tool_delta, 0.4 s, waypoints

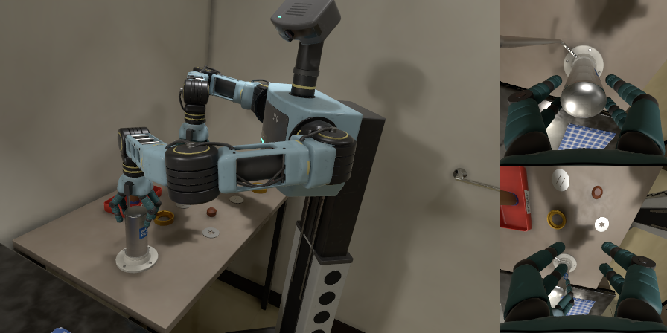R -129 417 924, 0 100 0, 99 0 -16, 51, tips 19 -33 131, 19 33 131, -19 33 131, -19 -33 131. L -251 519 758, 0 100 0, 99 0 -13, 60, tips 21 38 130, 19 -38 131, -19 -37 131, -19 38 131. Base. Camera 664, 5 40 91, 99 -12 0

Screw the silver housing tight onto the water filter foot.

R500500500500500500501i500500500m500500500r500500500 L500500449500501501516t498509501i500492500m500491500r500508500 B500500500
